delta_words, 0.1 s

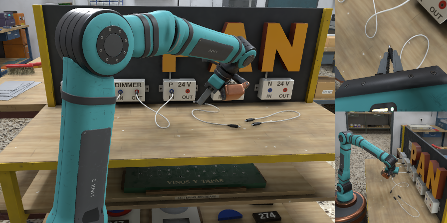R 130 345 982, -50 84 20, 38 1 92, 11. Camera 440, 0 37 93, 100 -1 0

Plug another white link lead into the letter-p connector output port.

R left 10 up 2 away 25 cw 22 close 11
